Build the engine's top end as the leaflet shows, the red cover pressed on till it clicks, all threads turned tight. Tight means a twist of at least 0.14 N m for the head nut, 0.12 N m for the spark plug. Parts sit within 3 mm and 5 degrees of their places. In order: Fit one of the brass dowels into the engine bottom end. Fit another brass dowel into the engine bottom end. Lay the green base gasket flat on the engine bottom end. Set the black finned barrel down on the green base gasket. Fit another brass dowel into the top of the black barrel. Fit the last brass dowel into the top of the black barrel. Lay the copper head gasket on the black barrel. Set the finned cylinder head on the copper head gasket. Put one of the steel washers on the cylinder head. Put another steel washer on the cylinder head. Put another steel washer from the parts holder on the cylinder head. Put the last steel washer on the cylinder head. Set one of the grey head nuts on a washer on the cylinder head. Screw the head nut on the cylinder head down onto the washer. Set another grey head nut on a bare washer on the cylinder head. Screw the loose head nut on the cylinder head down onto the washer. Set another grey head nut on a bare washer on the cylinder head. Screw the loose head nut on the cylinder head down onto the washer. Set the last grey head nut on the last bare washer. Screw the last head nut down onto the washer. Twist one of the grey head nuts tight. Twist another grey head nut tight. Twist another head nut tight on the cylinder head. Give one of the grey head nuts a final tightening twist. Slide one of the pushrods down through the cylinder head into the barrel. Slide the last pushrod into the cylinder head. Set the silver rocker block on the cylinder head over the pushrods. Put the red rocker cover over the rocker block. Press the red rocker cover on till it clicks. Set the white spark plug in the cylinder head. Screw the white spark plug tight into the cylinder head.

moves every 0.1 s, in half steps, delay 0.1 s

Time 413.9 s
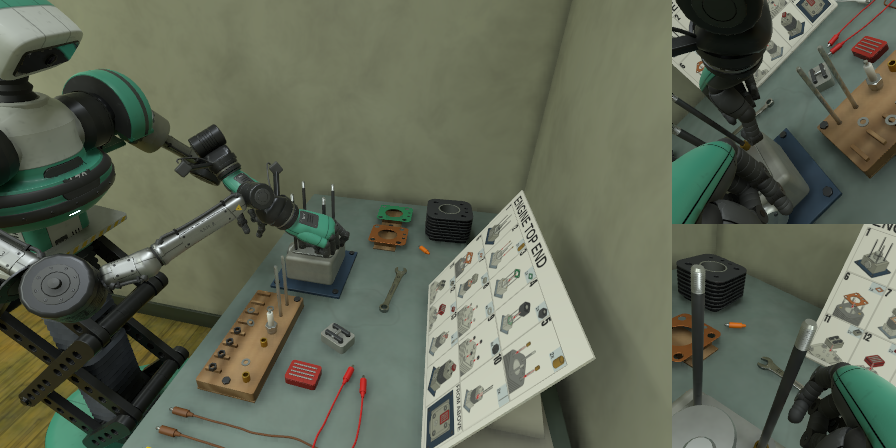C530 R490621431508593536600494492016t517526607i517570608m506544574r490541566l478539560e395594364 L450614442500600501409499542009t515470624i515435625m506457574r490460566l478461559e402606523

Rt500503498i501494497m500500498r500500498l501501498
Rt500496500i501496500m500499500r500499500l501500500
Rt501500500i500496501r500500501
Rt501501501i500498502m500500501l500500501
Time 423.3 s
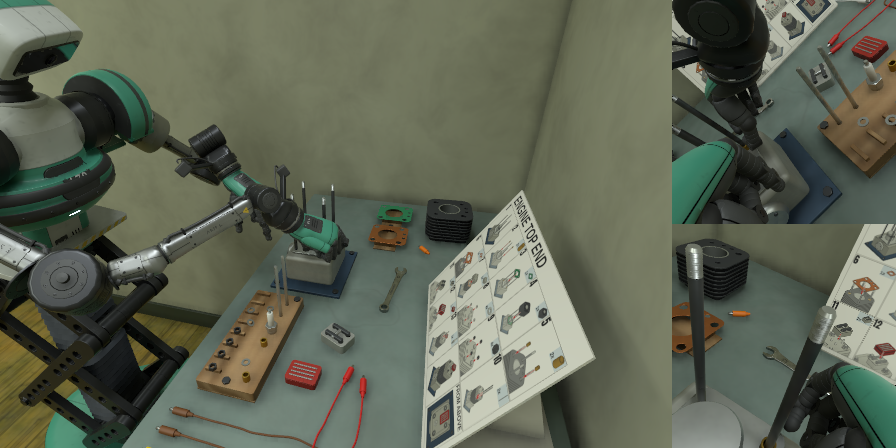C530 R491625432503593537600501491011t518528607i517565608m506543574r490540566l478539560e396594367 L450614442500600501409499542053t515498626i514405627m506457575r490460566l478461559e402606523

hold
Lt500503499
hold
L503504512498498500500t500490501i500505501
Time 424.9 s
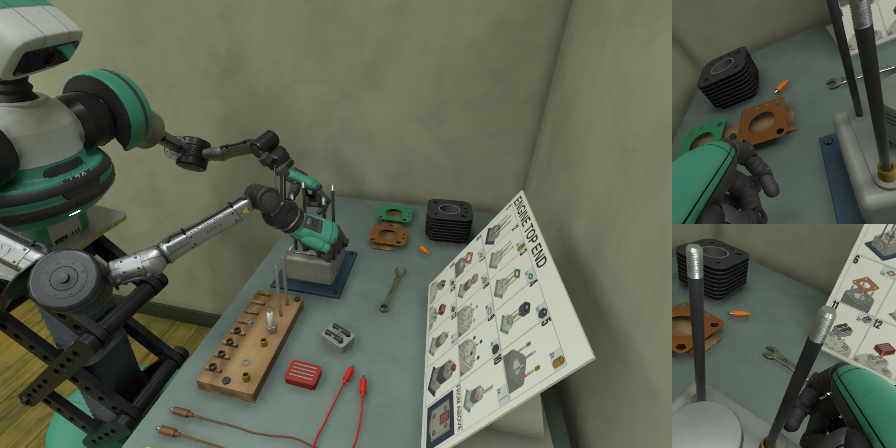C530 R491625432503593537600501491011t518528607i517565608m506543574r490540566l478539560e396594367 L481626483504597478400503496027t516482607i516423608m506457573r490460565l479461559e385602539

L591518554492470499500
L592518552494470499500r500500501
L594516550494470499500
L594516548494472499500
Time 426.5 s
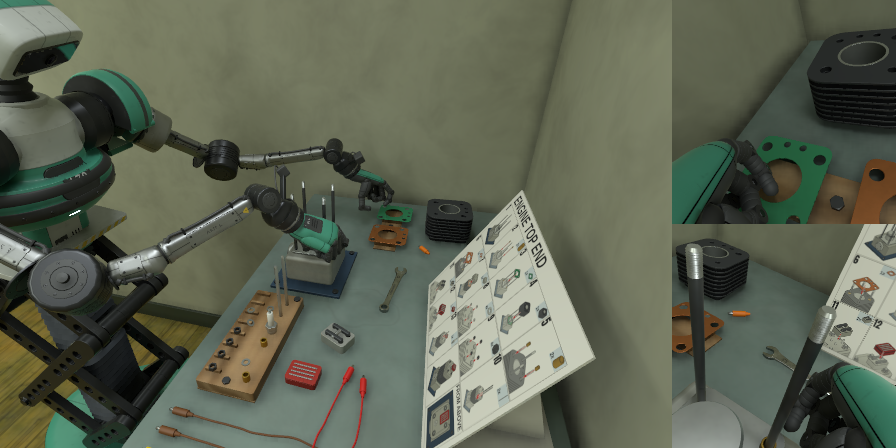C530 R491625432503593537600501491011t518528607i517565608m506543574r490540566l478539560e396594367 L528635508517594471414500449029t516483607i516423608m506457575r490460566l479461559e414599517

L519526506
L519530506500500498500
L515528504
L506524503
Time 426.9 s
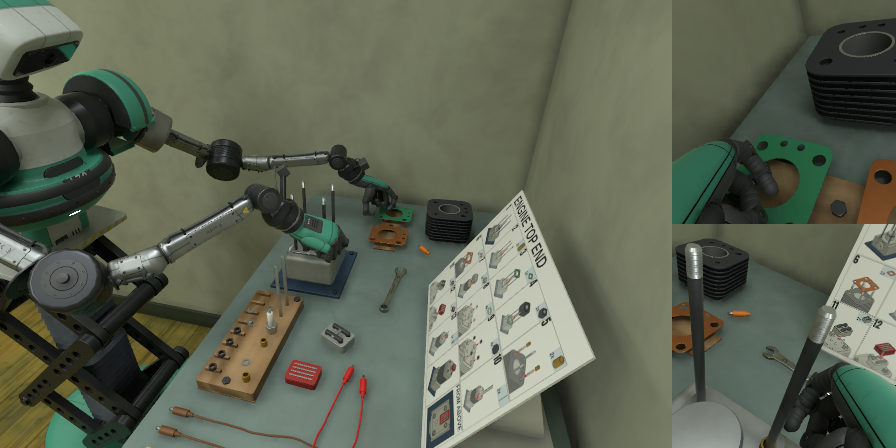C530 R491625432503593537600501491011t518528607i517565608m506543574r490540566l478539560e396594367 L532641509517594471414500449029t516483607i516423608m506457575r490460566l479461559e416598514

L502516500
hold
L500502500
hold
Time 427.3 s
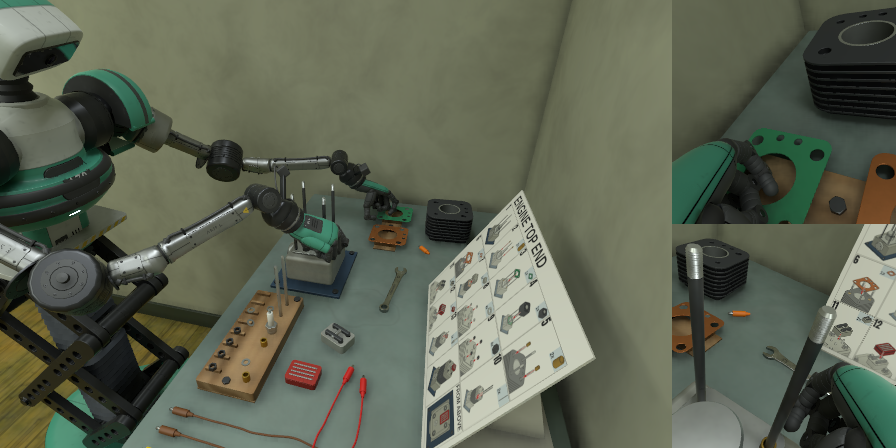C530 R491625432503593537600501491011t518528607i517565608m506543574r490540566l478539560e396594367 L532644509518594471414500449029t516483607i516423608m506457575r490460566l479461559e417598513

hold
hold
hold
L500498502
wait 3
Lt501494500i501505500
hold
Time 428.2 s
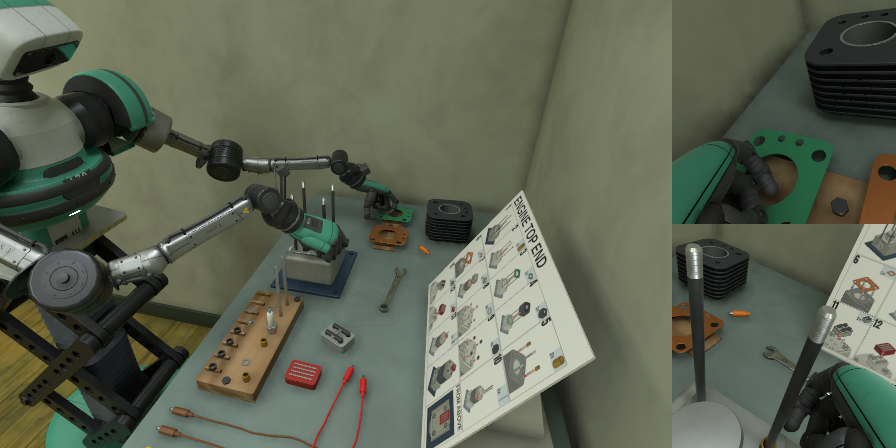C530 R491625432503593537600501491011t518528607i517565608m506543574r490540566l478539560e396594367 L533644509518594471414500449029t516483607i516423608m506457575r490460566l479461559e417598513

Li501505500
Lt500498499i500505500
Li500505500
Lt500499500i500505500
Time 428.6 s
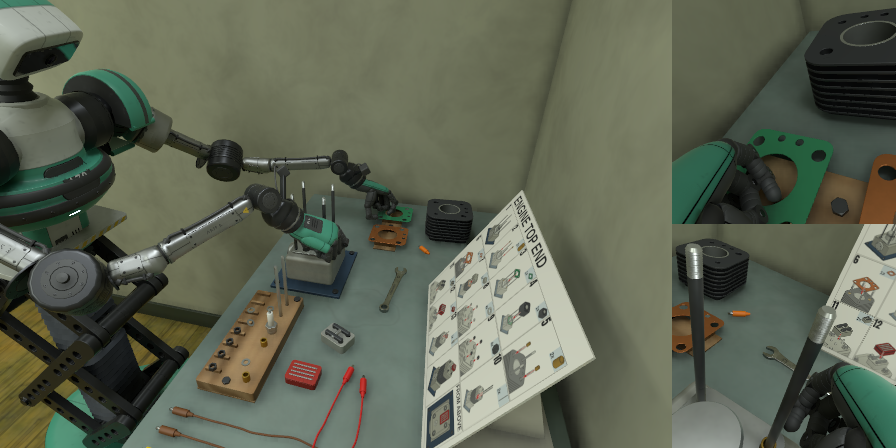C530 R491625432503593537600501491011t518528607i517565608m506543574r490540566l478539560e396594367 L533644509518594471414500449020t517477607i517430608m506457575r490460566l479461559e417598513

Lt500504500i501505500
Lt500500499i500501499
Lt500496499i500503499m500500498r500500499l500500499
Li500503498m500500497r500500497l500500497
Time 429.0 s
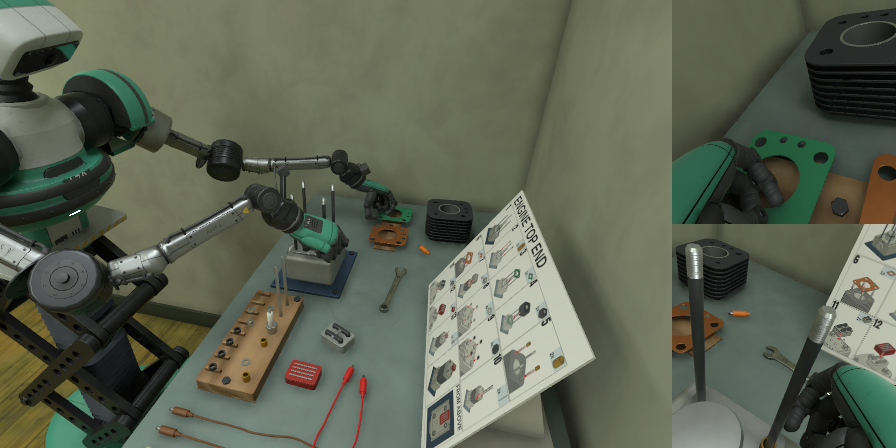C530 R491625432503593537600501491011t518528607i517565608m506543574r490540566l478539560e396594367 L533644509518594471414500449019t516479606i517433608m506457575r490460566l479461559e417598513

Lt501495499i501505498m500500497
Lm500500497r500500497
Lt501498499i501504499m500500497r500500497l501499498
Lt500498499m500500497l501499498
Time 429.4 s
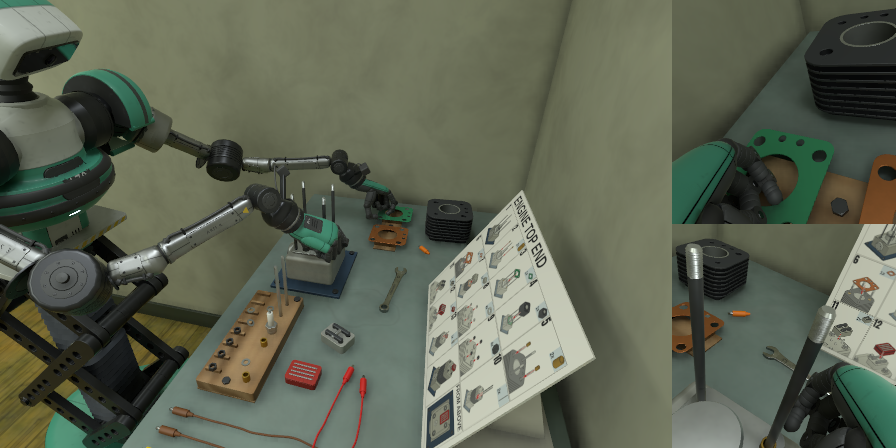C530 R491625432503593537600501491011t518528607i517565608m506543574r490540566l478539560e396594367 L532644509518594471414501449018t517477607i517432608m506457571r490460562l479461556e417598513

Lm500500497r500499498l500499498
R497490494498500500500 L500494500
R492474483496498500500 L500482500
R478456466492494499500 L493462493
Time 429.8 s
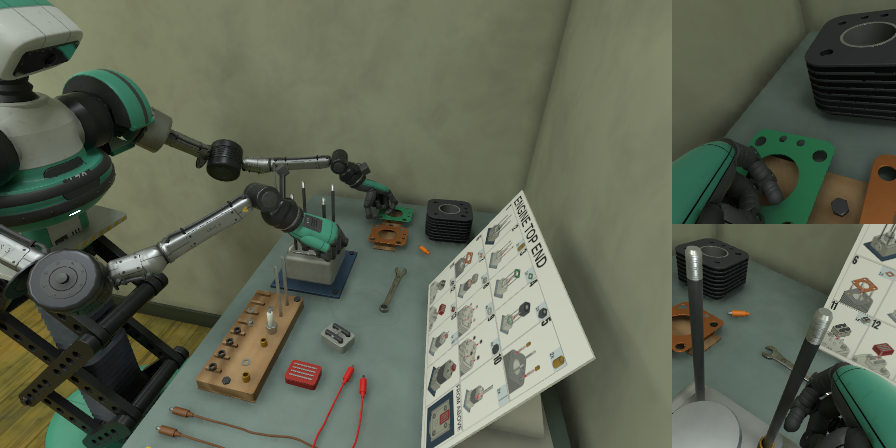C530 R490624431502593536600501491011t518528607i517565608m506543574r490540566l478539560e396594367 L532643509517594471414500449018t517477607i517432608m506457567r490459560l478459554e417598513

R460446446486488498500 L482446480500502500500
R446442431480484498500 L468434461500504500500
R444440426480482498500 L454426449500504500500i501505498r500499499
R444440426480482498500e480478428 L447422441500504500500i501506497m500499499l500500499
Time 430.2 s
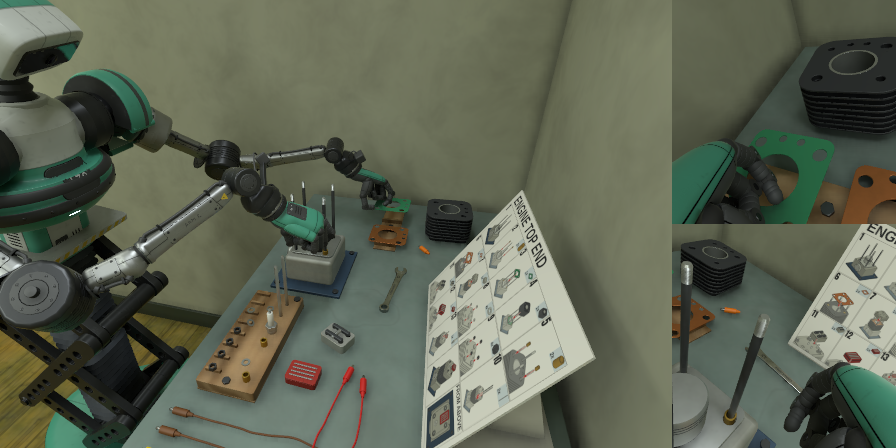C530 R482613420501597526600498500011t518528607i517565608m506543575r490540566l478539560e394592357 L528631504517594471413501451018t517477607i517432609m506457567r490459560l478459554e414599516

R444442426482482500500e478474428 L445424438500506500500t500497498m500499498r500499498
R443442424484480500500 L447426435500506502500t500496498i501507497m500499497r500499498l500499498e490500515
R445442422488480501500 L444428434500506502500r500499498
R451442419488480501500 L444426434498506502500t500495498i501508497m500500498r499499498l500499498
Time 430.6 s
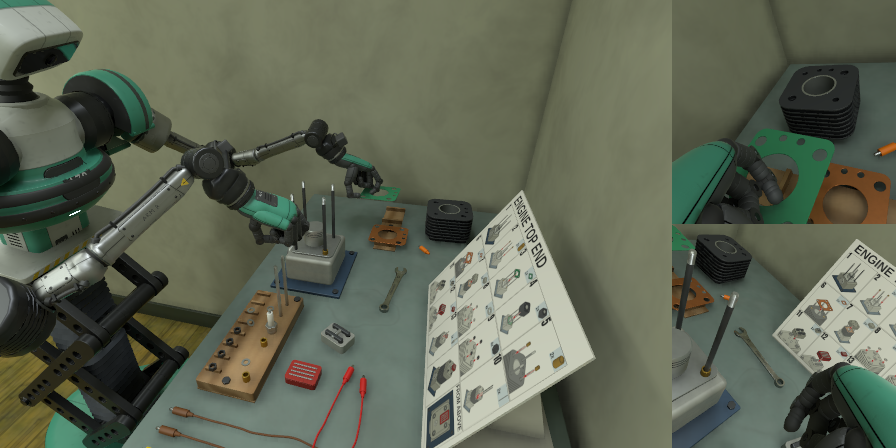C530 R470601404500599514599498513011t518528607i517565608m506543575r490540566l478539560e389588342 L517616491517594471412501453019t517477607i517432608m506455565r490458558l478459553e410601520

R453442417488478501500 L444426434498506502500
R453442417490478499500 L448426431500506500500
R454444414490478499500 L450428429500506500500r500500499
R457448420490480501500 L452430427
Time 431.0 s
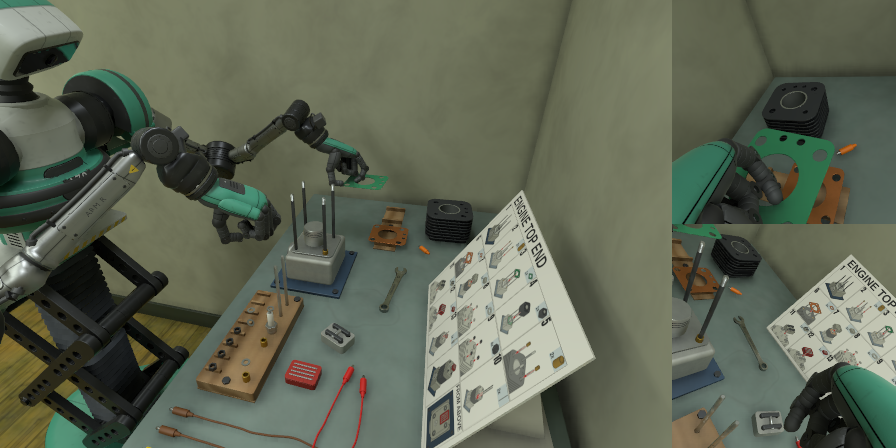C530 R460589387500600506596499528011t518528607i517565608m506543575r490540566l478539560e382583330 L505601478516594470410502457018t517477607i517432608m506455563r489457556l478458551e411601519

R462452430492482501500 L455432420
R470462443494484501500 L453444417
R479472458494486501500 L444460414500496502500
R487484475496492500500 L434476415500492500500
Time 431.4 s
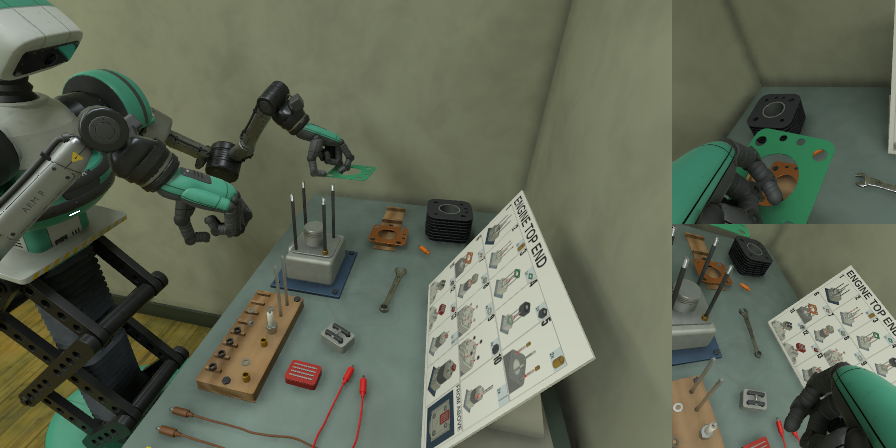C530 R452580373499600501592500540011t518528607i517565608m506543575r490540566l478539560e375578322 L495589461515594470410501457018t517477607i517432608m506455563r490457556l478458551e417599512

R495492489 L427488420498490500500e512504458
R498498498 L426494428498492500500e511498471
R500500502498500500500 L432496433500494500500e528454513
R500500502 L448506451500494502500e530438537
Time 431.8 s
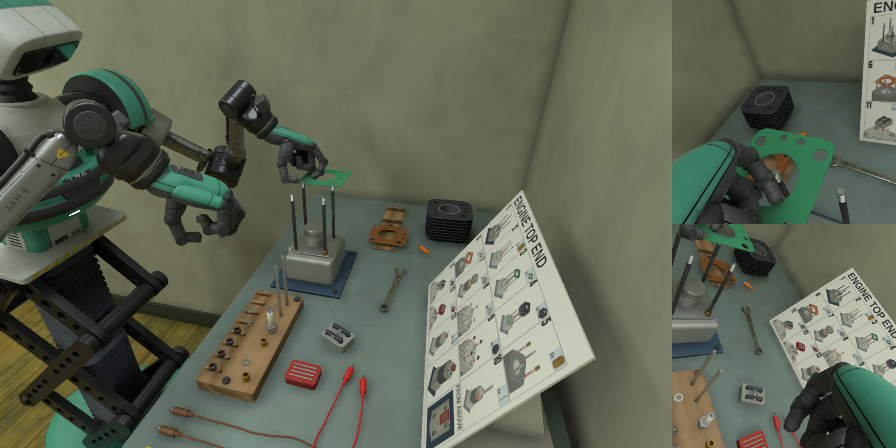C530 R451578371499600499591501542011t518528607i517565608m506543575r490540566l478539560e373577321 L478586443518594471413502451018t517477607i517432608m506456563r490457556l478458551e421596505

L472518479e515462529
L487518491e501494510
L496510496t500496498i501506497m500499499
Lt500498498i501504498
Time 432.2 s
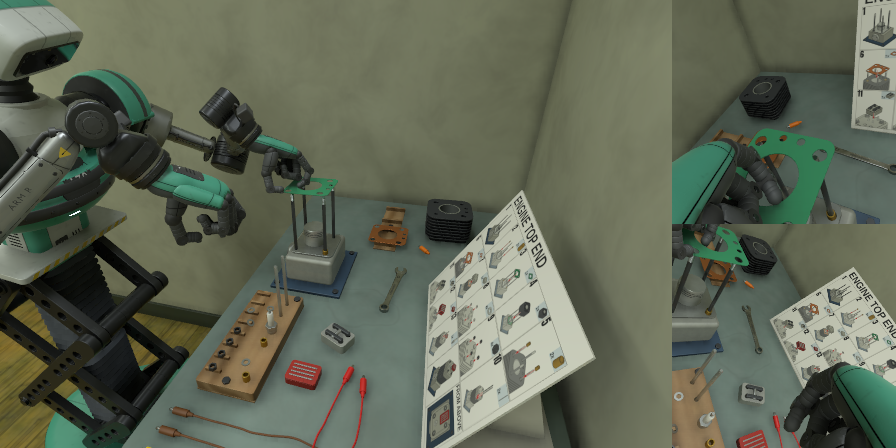C530 R451578371499600498591501542011t518528607i517565608m506543575r490540566l478539560e374577321 L474589440518594471414501449018t517477607i517432608m506455563r490457556l478458551e423592508

Lm500500501r500500501l501501501
Lm500501503r500501502l501501502
L502500504502498502500t500499499r500501503
L507500509504496502500m500501502
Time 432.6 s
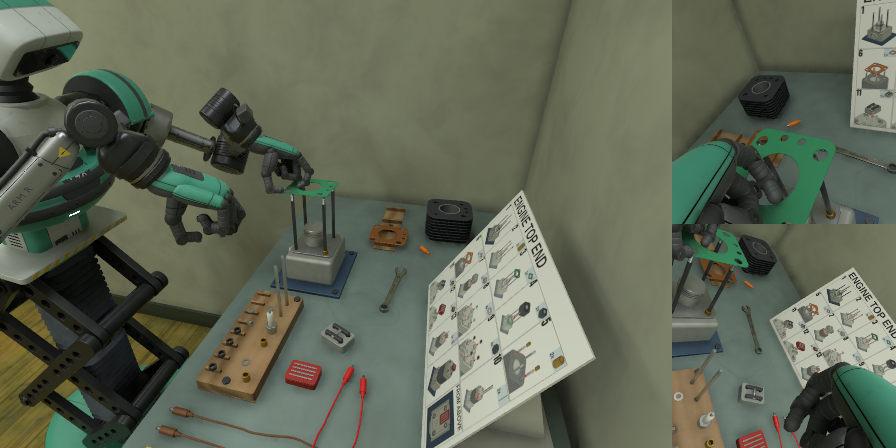C530 R451578371499600499591501542011t518528607i517565608m506543575r490540566l478539560e374577321 L474589440517594471414501449018t516477606i518431608m506456565r490458557l478459552e423592509

L509504511504496502500
L507512509e497494510
L505522506502500502500
L500534502
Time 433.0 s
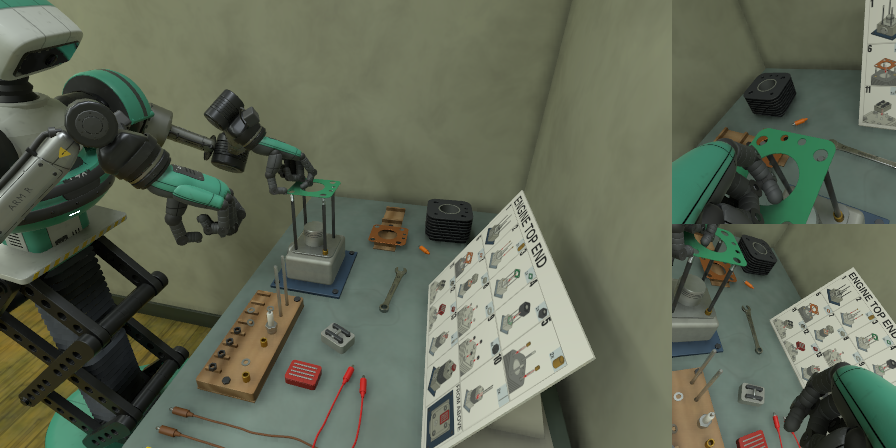C530 R451578371499600499591501542011t518528607i517565608m506543575r490540566l478539560e374577321 L476591441517595474415501448018t516477606i518431608m506456566r490458559l478459553e423591509

L498544502
L498546500
L500546500
L500546500
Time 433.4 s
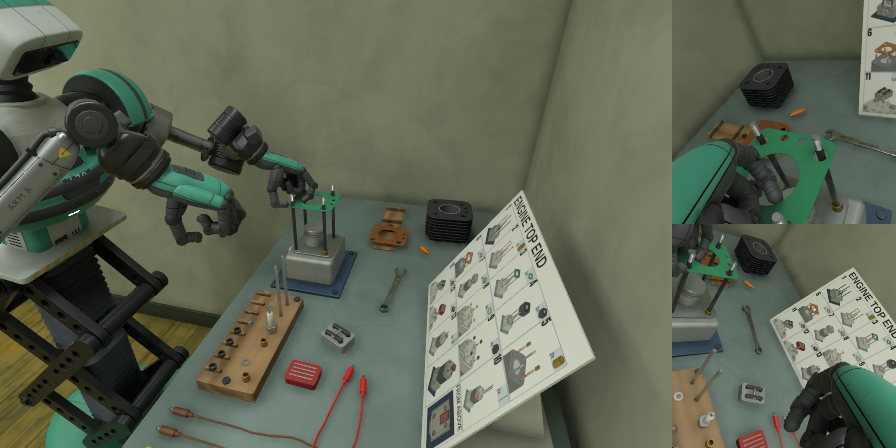C530 R451578371499600499591501542011t518528607i517565608m506543575r490540566l478539560e373577321 L476600442517595474415501448018t516477606i518431608m506456566r490458559l478459553e420594512

L500544500
L500538500
L498528500
hold
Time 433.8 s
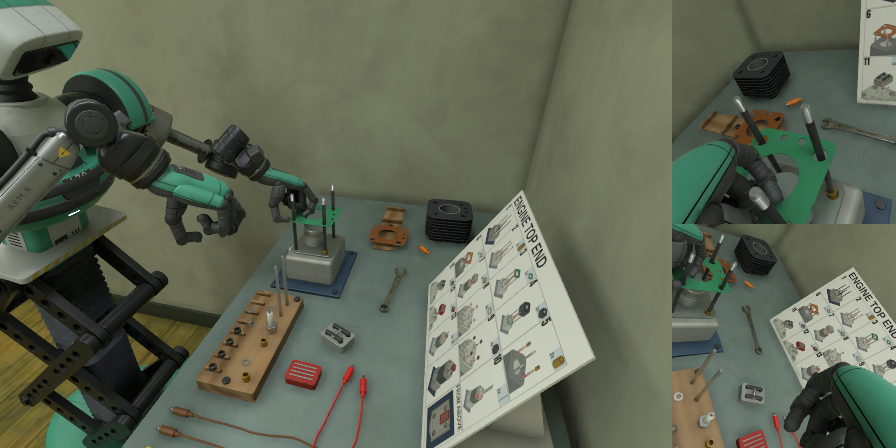C530 R451578371499600499591501542011t518528607i517565608m506543575r490540566l478539560e373577321 L476609442516595475415501448018t516477606i518431608m506456566r490458559l478459553e417597514

hold
L500498500
hold
L500504500
L500512498500498498500
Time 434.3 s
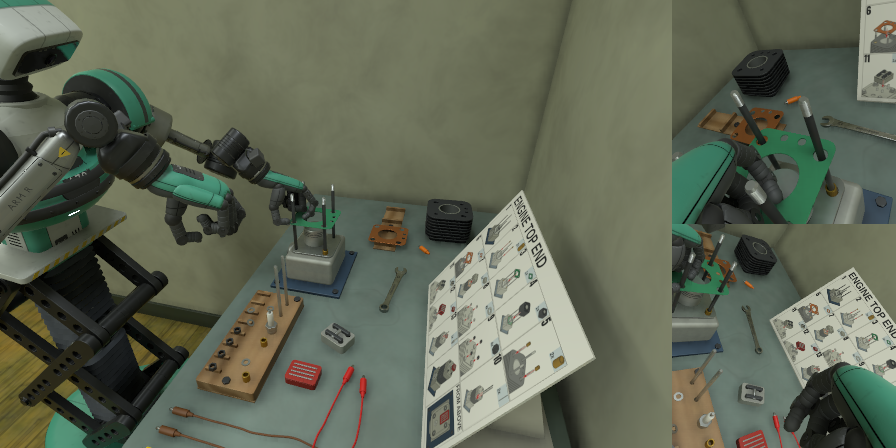C530 R451578371499600499591501542011t518528607i517565608m506543575r490540566l478539560e373577321 L476610442517595475415501448018t516477606i518431608m506456566r490458559l478459553e416598514

L500516498
L500518500500498498500
L500514500
hold
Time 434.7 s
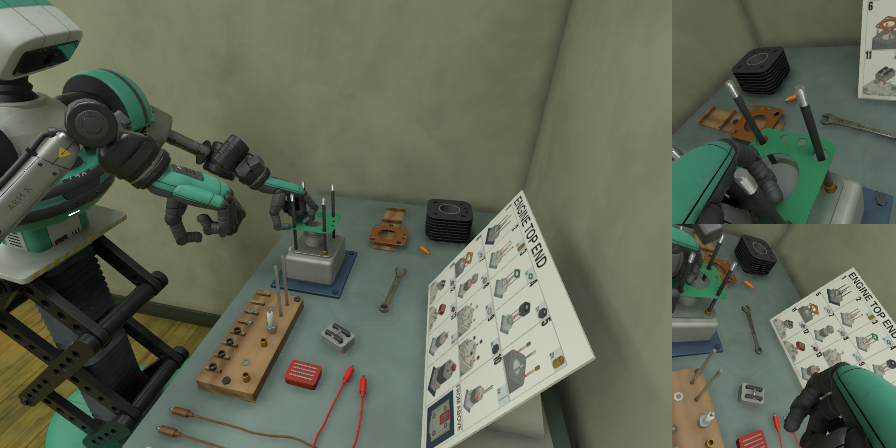C530 R451578371499600499591501542011t518528607i517565608m506543575r490540566l478539560e373577321 L476613442518595475416502447018t516477606i518431608m506456566r490458559l478459553e415599514

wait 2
Li500502499
Lt500500499i500501500
Lt500501500i500499500
L500498500t500502500i500498500
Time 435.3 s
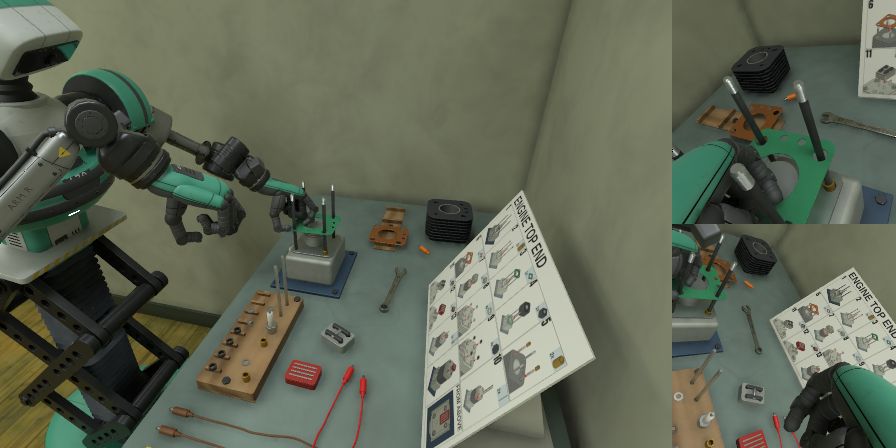C530 R451578371499600499591501542011t518528607i517565608m506543575r490540566l478539560e373577321 L476614442518595475416502446018t516477606i517431608m506456566r490458559l478459553e415599514

L500488500t500503501i500497500
L500476500t499504501i499495500m500500501r500500501l500500501e512488499
L500470500t499504500i499494499m500500504r500501503
L500474502m500500506r500502503l500500502
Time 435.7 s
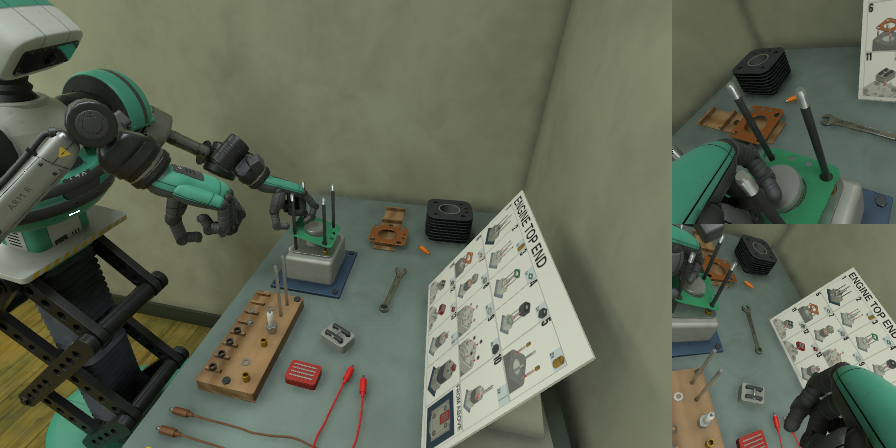C530 R451578371499600498591501542011t518528607i517565608m506543575r490540566l478539560e373577321 L476611441518595475416502447023t516480607i517428608m506456566r490458559l478459553e416598514

L500482500t500501500m500500506r500502504
Lm500500504r500501503l501502503
Ll501502504
Lm500500501r500500502
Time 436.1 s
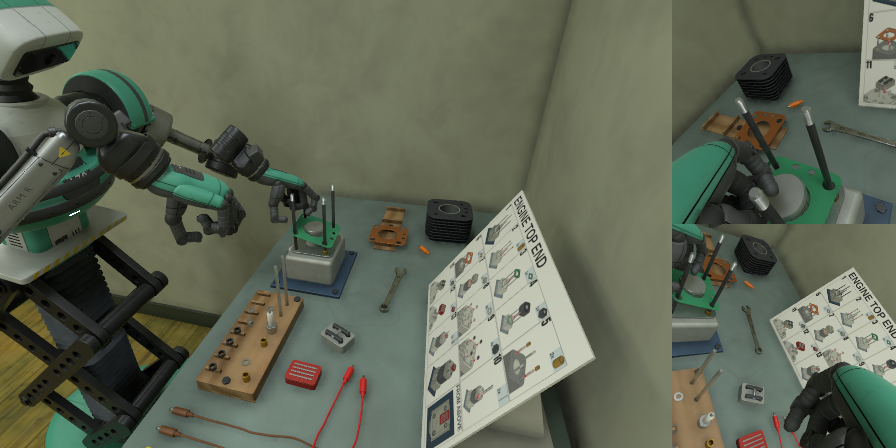C530 R451578371499600499591501542011t518528607i517565608m506543575r490540566l478539560e374577321 L476607441518595475416502447028t516482607i516424607m506456573r490460563l478460556e418597513

L498498502t500501500i499499500m500500501
L493480511r500499501l500500501
L486460520i500499500
L470440521498500498500
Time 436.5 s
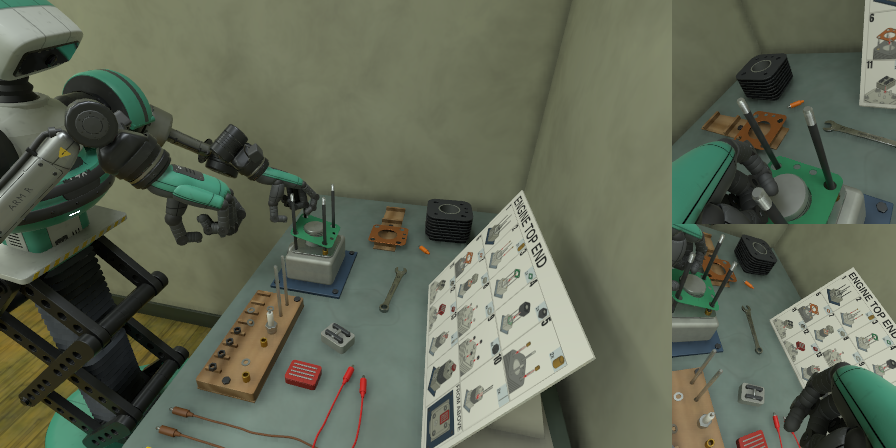C530 R451578371499600499591501542011t518528607i517565608m506543575r490540566l478539560e374577321 L476606442518595475416502446029t516483607i516423607m506457574r490460565l479461559e418596514

L456428521496502496500
L446424524491502495500e503470530
L447432530489502495500e500446556
L474466553487496493500e475436587
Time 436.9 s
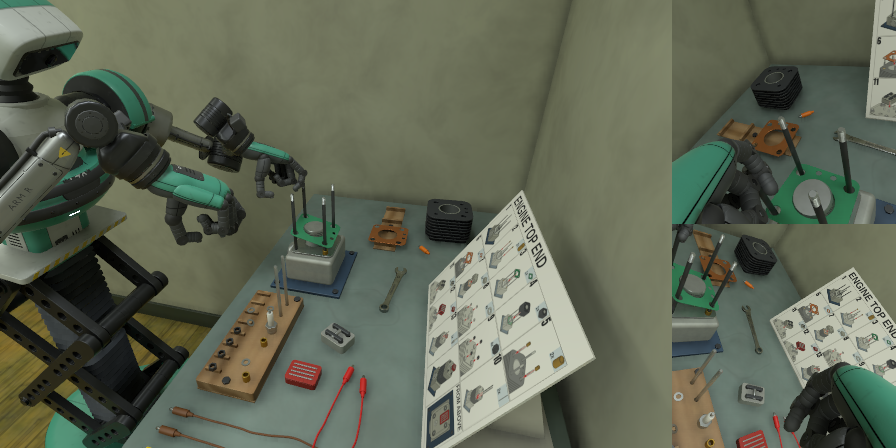C530 R451578371499600499591501542011t518528607i517565608m506543575r490540566l478539560e374577321 L468592447520593471415502447029t516483607i516422607m506457574r490460566l479461559e418593518

L508504572487488493500e448452598
L537540564487484495500
L553562538490482497500
L560574514494482497500
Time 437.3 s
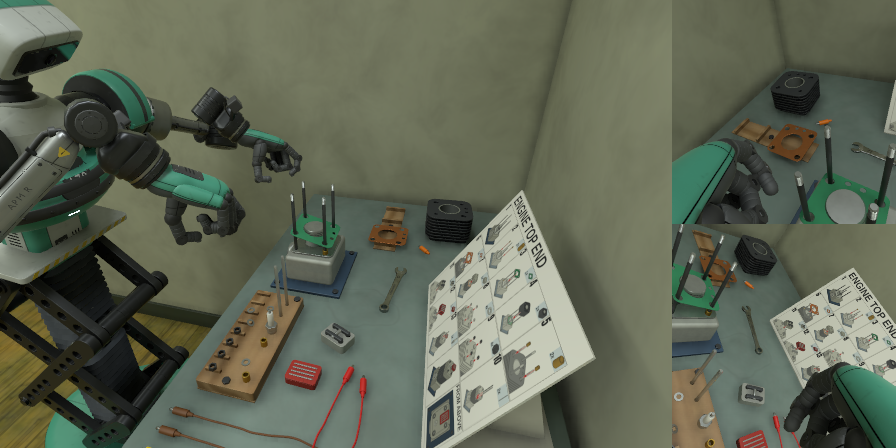C530 R451578371499600499591501542011t518528607i517565608m506543575r490540566l478539560e373577321 L468591458527589464419501441029t516483607i516422607m506457574r490460566l479461559e410583535

L560574495496482496500
L553568488496484496500
L543558489498486496500
L527546493
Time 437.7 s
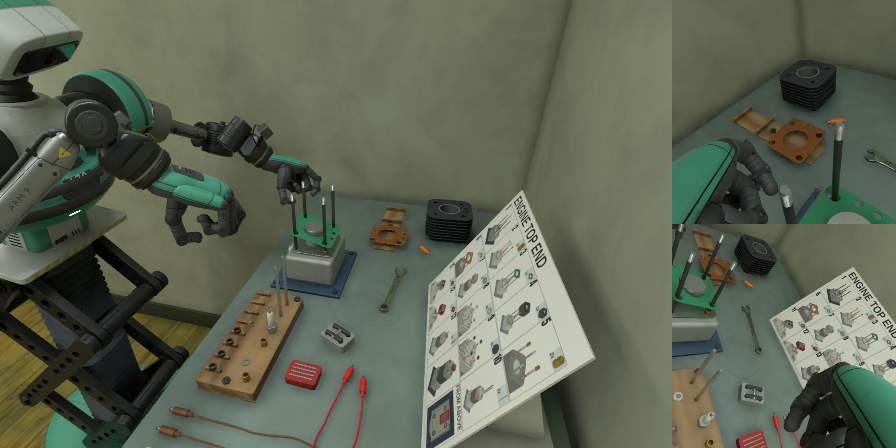C530 R451578371499600499591501542011t518528607i517565608m506543575r490540566l478539560e373577321 L480606459533587464427500432029t516483607i516422607m506457574r490460566l479461559e409589532

L514534496498496498500
L504522500
L500516500
L498514500
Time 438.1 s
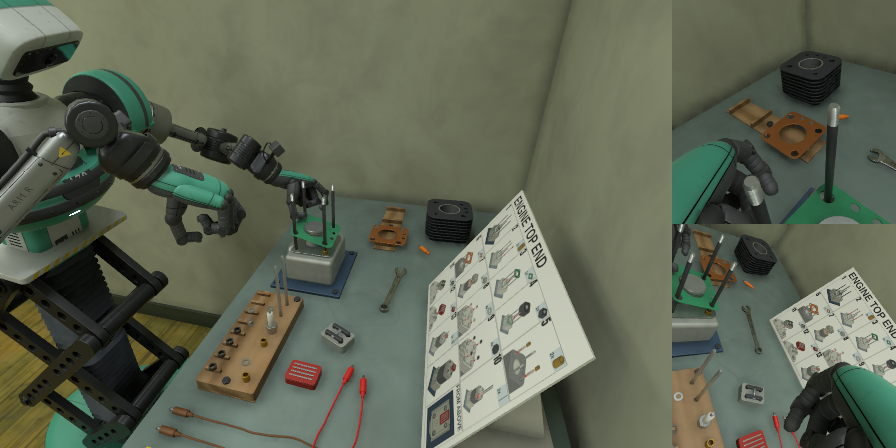C530 R451578371499600498591501542011t518528607i517565608m506543575r490540566l478539560e373577321 L484614459536586465430500429029t516483607i516422607m506457574r490460566l479461559e409593530

L500514500
L500514500
L500514498t500501500
L500514498
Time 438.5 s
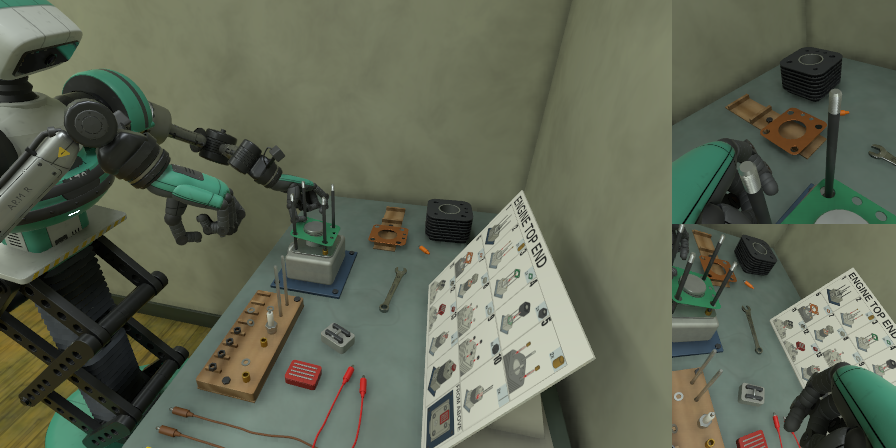C530 R451578371499600499591501542011t518528607i517565608m506543575r490540566l478539560e373577321 L484616459535587465430500429029t516483607i516422607m506457574r490460566l479461559e408593530

L500514500
hold
L500502500t499500500
L500492500
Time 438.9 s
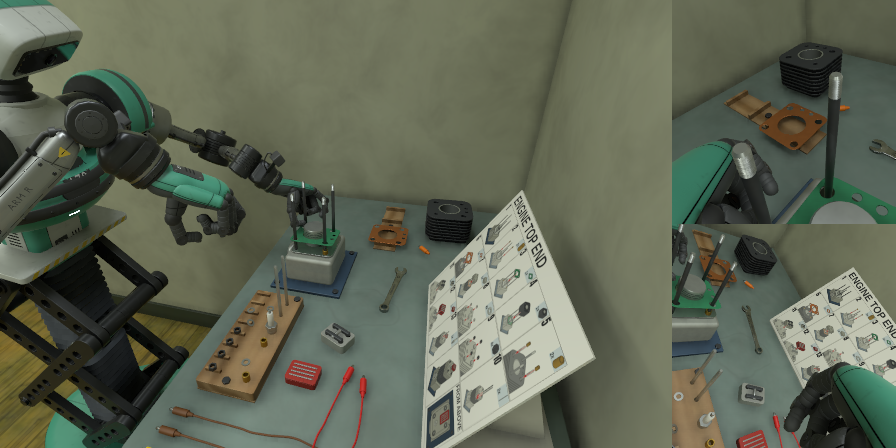C530 R451578371499600499591501542011t518528607i517565608m506543575r490540566l478539560e373577321 L484619458535587465430500429030t516484607i516422607m506457574r490460566l479461559e407594530

L500488500
L500490500
hold
hold
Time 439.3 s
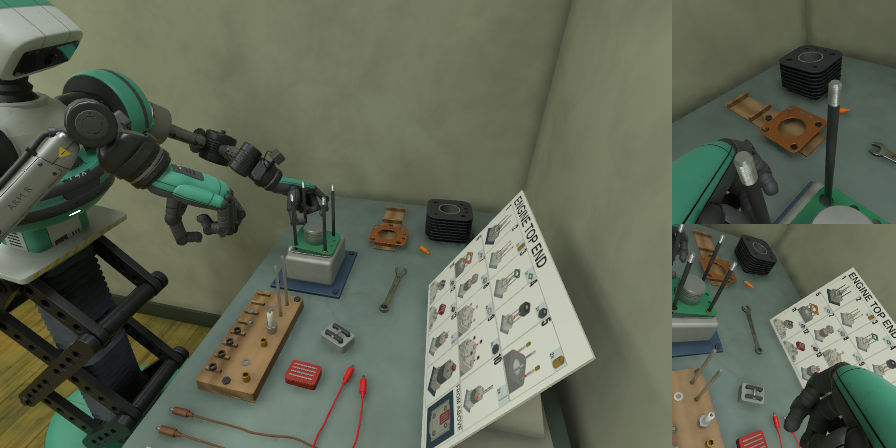C530 R451578371499600499591501542011t518528607i517565608m506543575r490540566l478539560e373577321 L484617458536587465430500429030t516484607i516422607m506457574r490460566l479461559e408594530

hold
L498490500
L498486500
L498504502
L498528504
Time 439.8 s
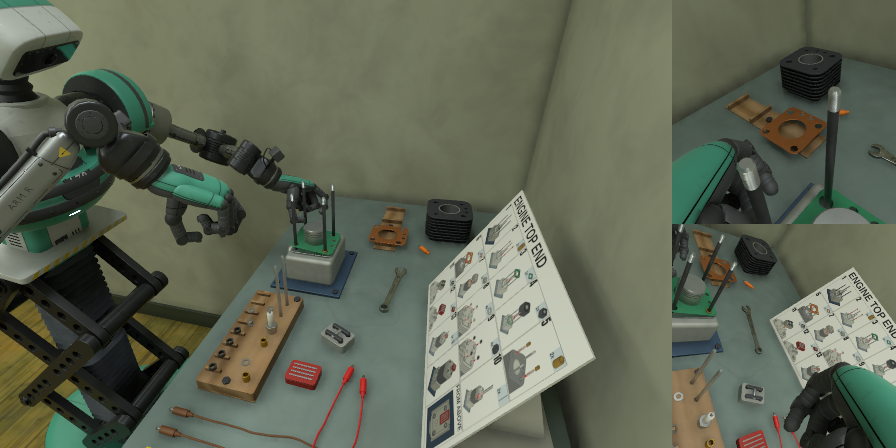C530 R451578371499600499591501542011t518528607i517565608m506543575r490540566l478539560e373577321 L484616458536587465430500429030t516484607i516422607m506457574r490460566l479461559e408594530

L498534504
L500526502
L500512500
hold
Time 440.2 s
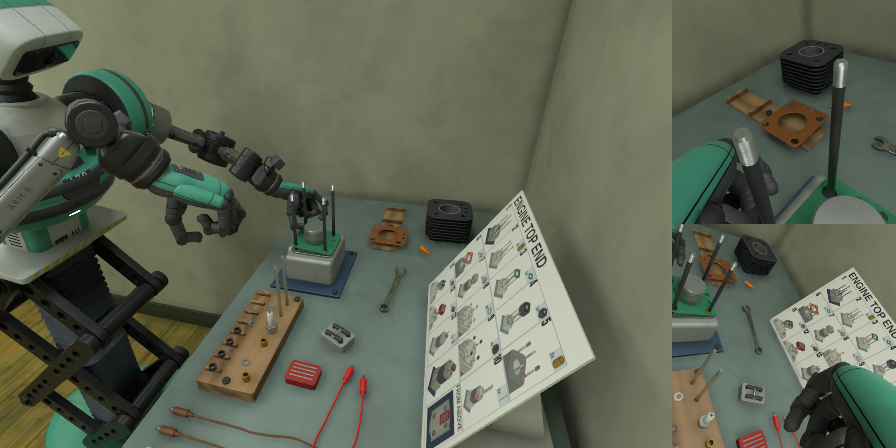C530 R451578371499600498591501542011t518528607i517565608m506543575r490540566l478539560e373577321 L484621459536587465430500429030t516484607i516422607m506457574r490460566l479461559e406595531

hold
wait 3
L500502500
L500506500
L500510500
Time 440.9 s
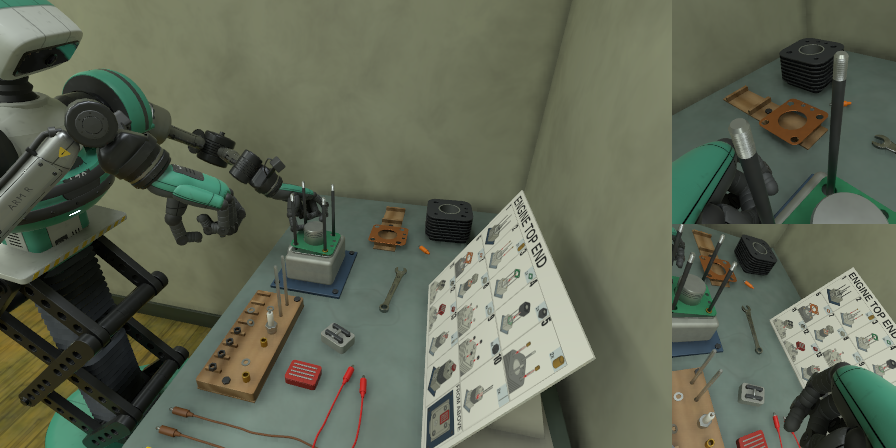C530 R451578371499600499591501542011t518528607i517565608m506543575r490540566l478539560e373577321 L484622459536587465430500429030t516484607i516422607m506457574r490460566l479461559e406595531

L500510500
L500510500
L500510500
L500500500
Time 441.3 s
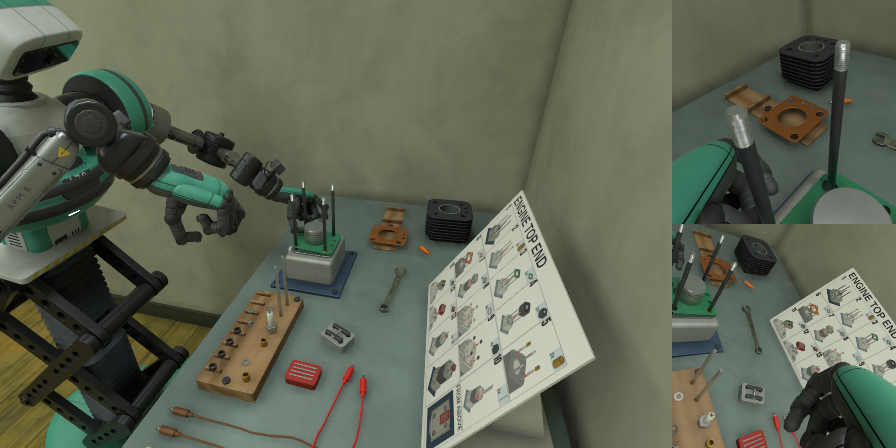C530 R451578371499600498591501542011t518528607i517565608m506543575r490540566l478539560e373577321 L484624459536586464430500429029t516484607i516422607m506457574r490460566l479461559e406596531

hold
hold
hold
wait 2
L502500500
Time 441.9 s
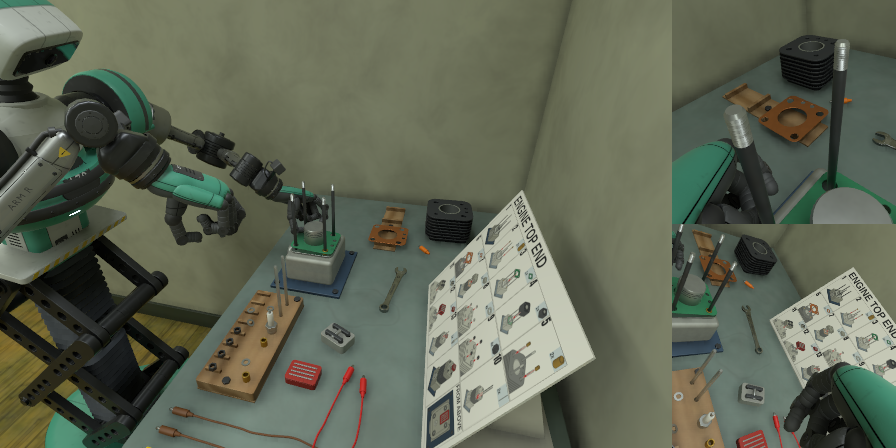C530 R451578371499600499591501542011t518528607i517565608m506543575r490540566l478539560e373577321 L484624459536587465430500429029t516484607i516422607m506457574r490460566l479461559e406596531

L504500500
L504500498
hold
L500500502
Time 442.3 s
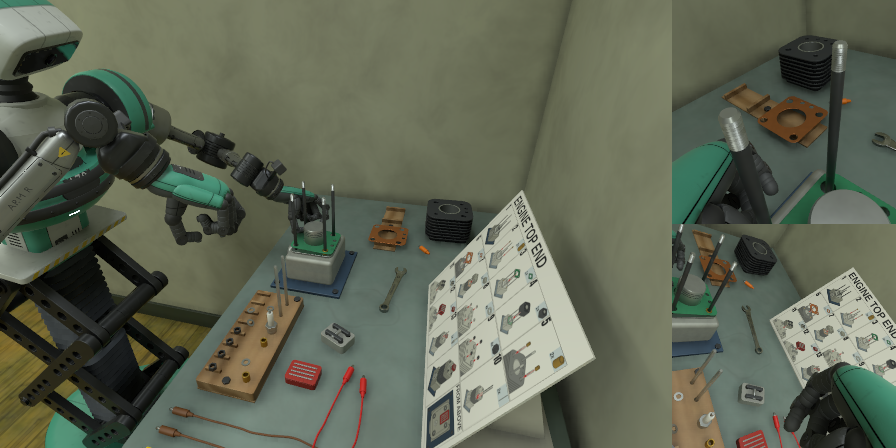C530 R451578371499600498591501542011t518528607i517565608m506543575r490540566l478539560e373577321 L485624459536587465430500429029t516484607i516422607m506457574r490460566l479461559e406596530

L498500504
L496500500t499500500
L496500496
hold
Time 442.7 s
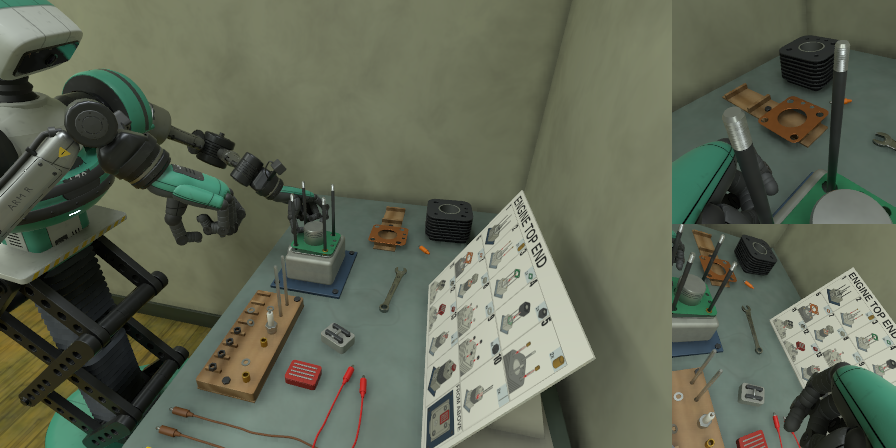C530 R451578371499600498591501542011t518528607i517565608m506543575r490540566l478539560e373577321 L484624459536587465430500429029t516483607i516422607m506457574r490460566l479461559e406596531

L498502502
L500504502
L500506502
hold
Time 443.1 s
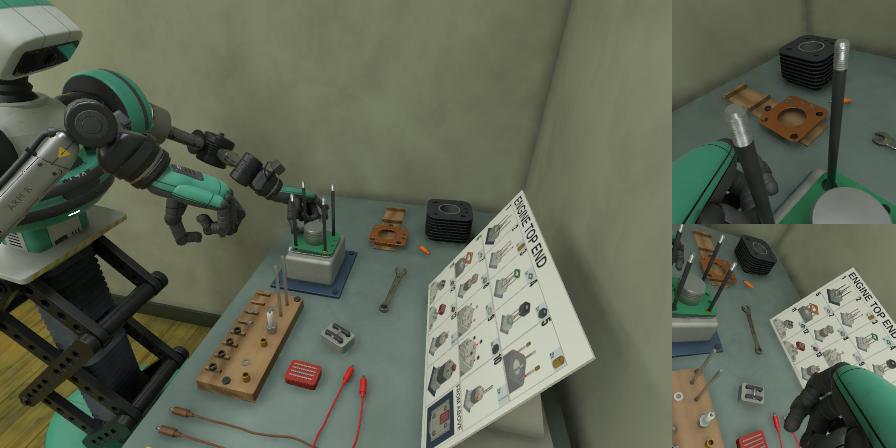C530 R451578371499600499591501542011t518528607i517565608m506543575r490540566l478539560e373577321 L484624459536586465430500429029t516483607i516422607m506457574r490460566l479461559e406596531

L500506502502498500500
L500500500
L500492500
L500486500
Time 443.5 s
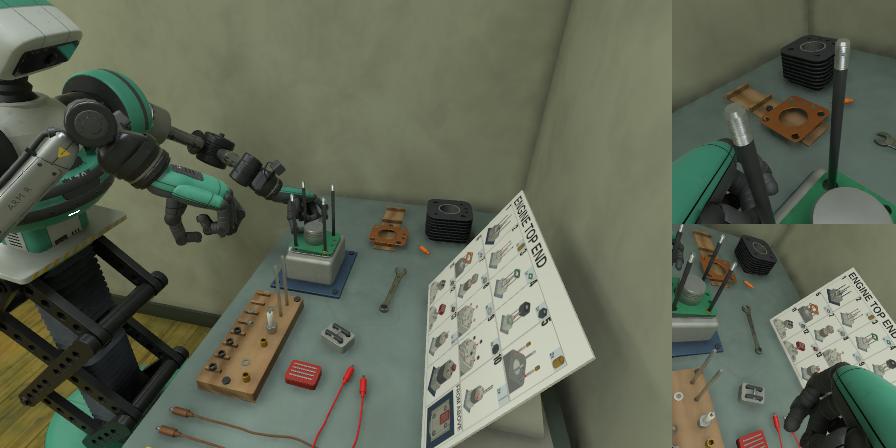C530 R451578371499600499591501542011t518528607i517565608m506543575r490540566l478539560e373577321 L484624459536587465430500428029t516483607i516422607m506457574r490460566l479461559e406596530

L500482502
L500486500
Lt501500500
hold
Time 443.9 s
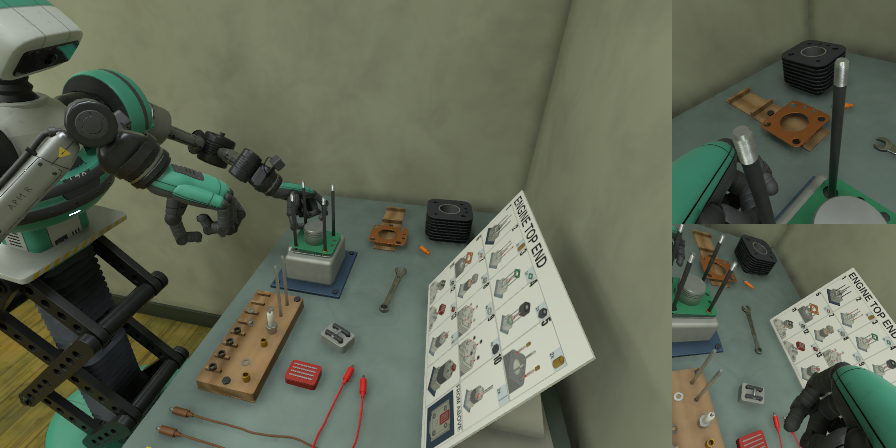C530 R451578371499600498591501542011t518528607i517565608m506543575r490540566l478539560e373577321 L484621459536587465430500428029t515484607i516422607m506457574r490460566l479461559e406596530

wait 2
L498494498500502500500
L496492496
L498502500
L502518504500498500500
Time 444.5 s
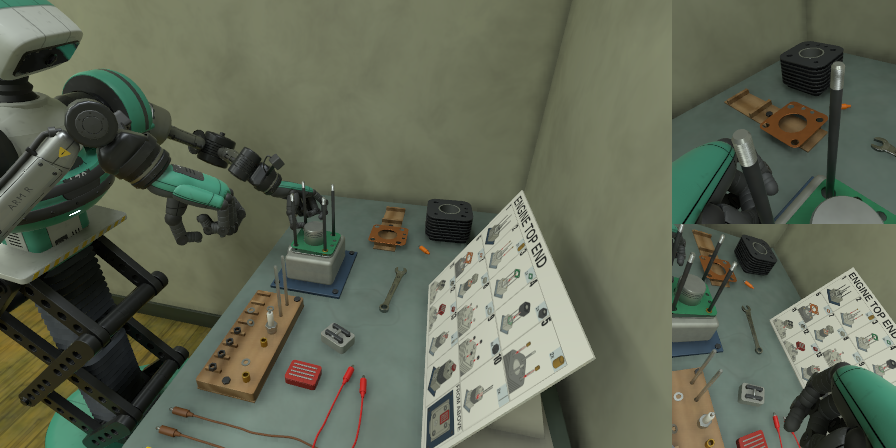C530 R451578371499600498591501542011t518528607i517565608m506543575r490540566l478539560e373577321 L484620459536587465430501429029t516484607i516422607m506457574r490460566l479461559e406595530

L504518504
hold
hold
hold
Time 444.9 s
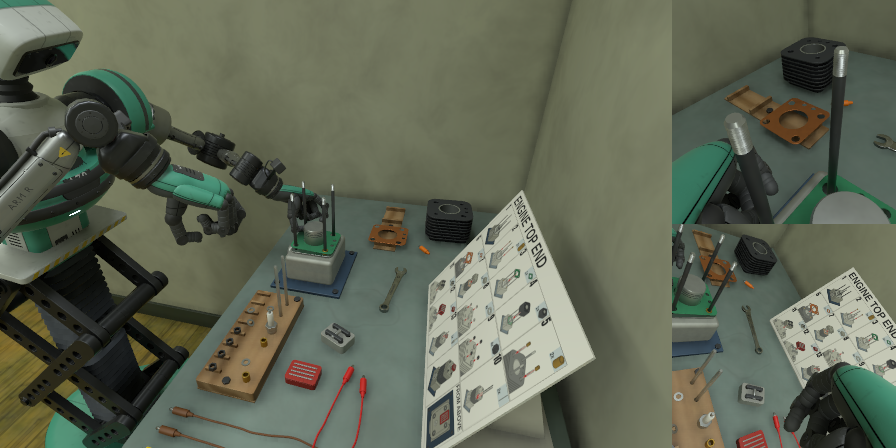C530 R451578371499600499591501542011t518528607i517565608m506543575r490540566l478539560e373577321 L484623459536587466430501428029t516484607i516422607m506457574r490460566l479461559e406596530

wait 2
L500502500
L500506500
L498508500
L498510500
L500510500
